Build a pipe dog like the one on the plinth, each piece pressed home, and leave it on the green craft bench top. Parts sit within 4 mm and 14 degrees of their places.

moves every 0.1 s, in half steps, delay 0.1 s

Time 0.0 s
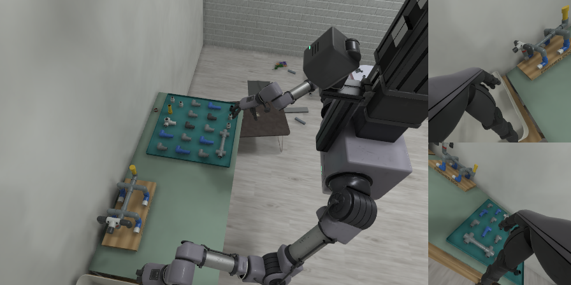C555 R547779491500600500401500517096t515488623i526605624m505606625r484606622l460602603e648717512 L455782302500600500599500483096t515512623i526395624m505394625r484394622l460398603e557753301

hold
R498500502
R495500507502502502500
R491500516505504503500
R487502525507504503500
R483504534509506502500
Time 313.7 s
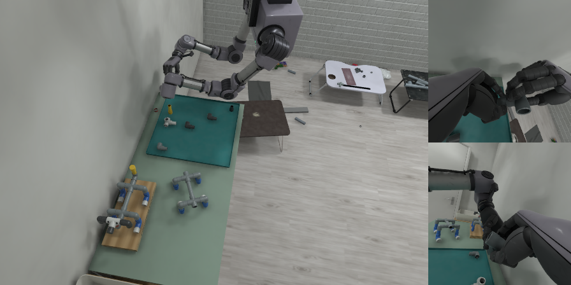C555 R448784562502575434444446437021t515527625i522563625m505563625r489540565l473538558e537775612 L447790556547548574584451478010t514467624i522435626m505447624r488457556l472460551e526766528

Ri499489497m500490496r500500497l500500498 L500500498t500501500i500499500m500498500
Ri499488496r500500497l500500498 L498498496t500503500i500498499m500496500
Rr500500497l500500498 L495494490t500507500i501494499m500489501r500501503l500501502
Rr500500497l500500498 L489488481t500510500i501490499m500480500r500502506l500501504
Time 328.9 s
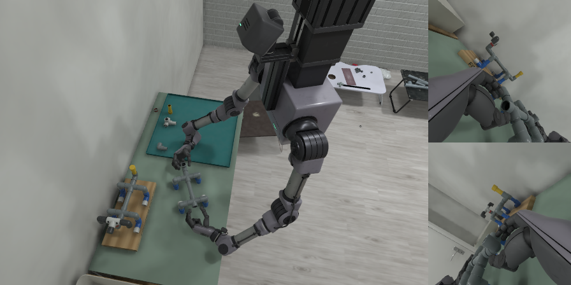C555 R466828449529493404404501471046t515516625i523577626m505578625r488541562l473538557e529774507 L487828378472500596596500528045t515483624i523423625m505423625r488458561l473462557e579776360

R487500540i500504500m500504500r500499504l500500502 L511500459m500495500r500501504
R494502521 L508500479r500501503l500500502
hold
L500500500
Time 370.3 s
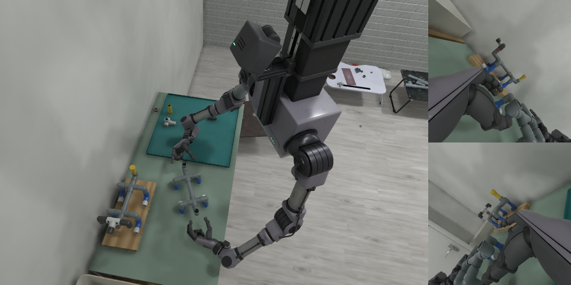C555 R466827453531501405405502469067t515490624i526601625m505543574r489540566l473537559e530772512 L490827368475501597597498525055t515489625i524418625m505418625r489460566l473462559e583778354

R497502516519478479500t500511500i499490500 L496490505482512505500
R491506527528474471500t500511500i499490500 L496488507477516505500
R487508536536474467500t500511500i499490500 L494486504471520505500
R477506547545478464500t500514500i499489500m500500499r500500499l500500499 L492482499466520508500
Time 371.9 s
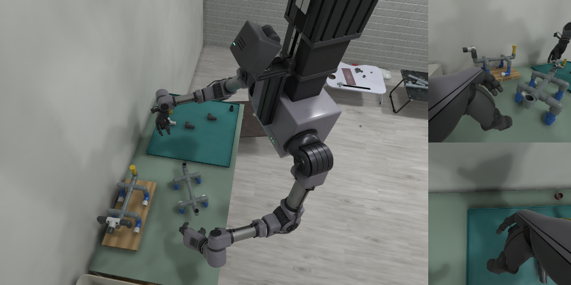C555 R436829502531574441446565553038t515510624i524583626m505543575r489540567l473537560e518764520 L485812354502584555598510481055t515489625i524419625m505418625r489460566l473462559e580778357

R485518548543546516500 L503456465463494499500
R485508546542546520500 L506450462463490499500
R485498541542544526500 L509442459463486499500
R485488535538540531500 L515442459465482499500
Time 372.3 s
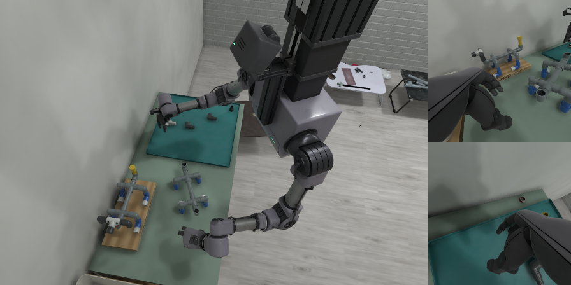C555 R432832513507591458461541583038t515510624i524583626m505543575r489540567l473537560e521768515 L486804347501595532599505484055t515489625i524419625m505418625r489460566l473462559e579779360

R487480527536536532500 L517442459469480498500
R489476520530530531500 L520448464473482500500
R491478510522522528500 L517456472479484500500
R494482504516514522500 L514470481485488500500
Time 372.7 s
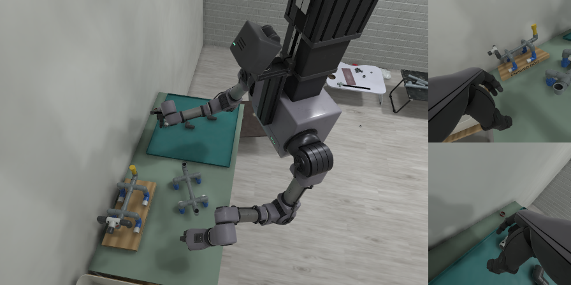C555 R427828520478596485480510597038t515510624i524583626m505543575r489540567l473537560e525772510 L489792337498600509600502497055t515489625i524419625m505418625r489460566l473462559e578779364

R497490501510508514500 L507482490492494499500
R497496501 L504492495
R500500500
L500502500500500500500
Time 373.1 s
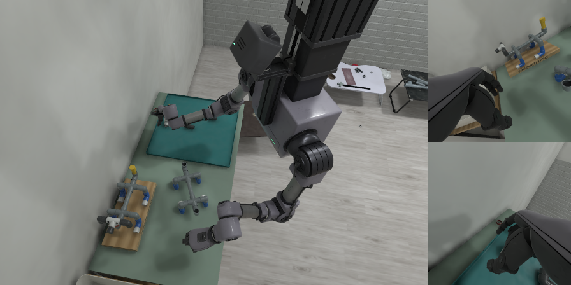C555 R426825521466594495486500599038t515510624i524583626m505543575r489540567l473537560e527773507 L492787334498600502600502503055t515489625i524419625m505418625r489460566l473462559e577779366

hold
hold
hold
B502496497
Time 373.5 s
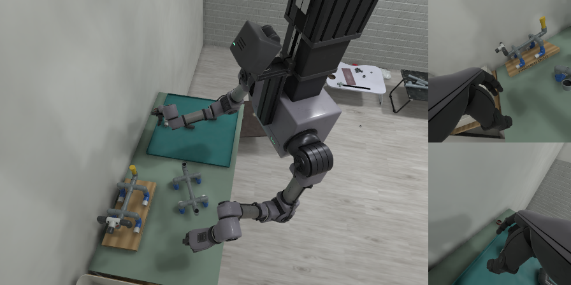C555 R426825521466594495486500599038t515510624i524583626m505543575r489540567l473537560e527773507 L492787334498600502600502503055t515489625i524419625m505418625r489460566l473462559e577779366

B507486491
B513471482
B518459474
B522452469
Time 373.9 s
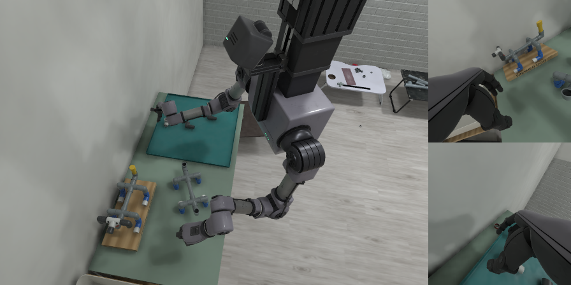C555 R423825532466594496490500599038t515510624i524583626m505543575r489540567l473537560e525773513 L482787343498600502600502499055t515489625i524419625m505418625r489460566l473462559e571779370

L497500503 B522453469
B519459473
B513471482
B506487492
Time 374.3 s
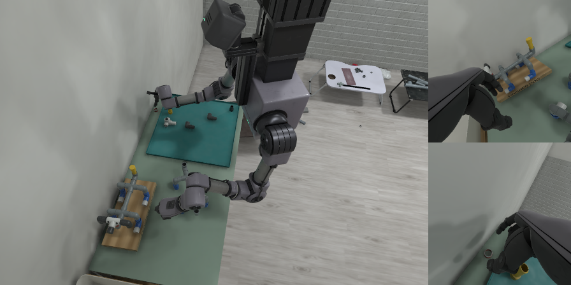C555 R417824561465594499498500600038t515510624i524583626m505543575r489540567l473537560e517773533 L460787367498600502600502491055t515489625i524419625m505418625r489460566l473462559e550779387

hold
hold
hold
hold
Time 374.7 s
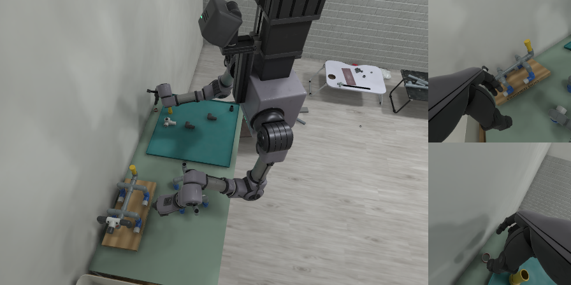C555 R418825563466594499499501600038t515510624i524583626m505543575r489540567l473537560e516773536 L459787369498600502599502490055t515489625i524419625m505418625r489460566l473462559e547779390

hold
hold
R500514502
R499528504
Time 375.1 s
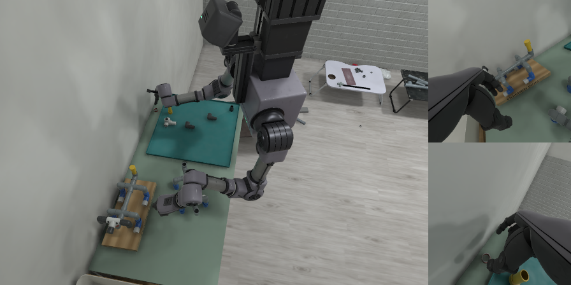C555 R417825563466594499499500600038t515510624i524583626m505543575r489540567l473537560e516773536 L459787369498600502599502490055t515489625i524419625m505418625r489460566l473462559e548779389

R500540502
R500546500
R502542500
R502534500
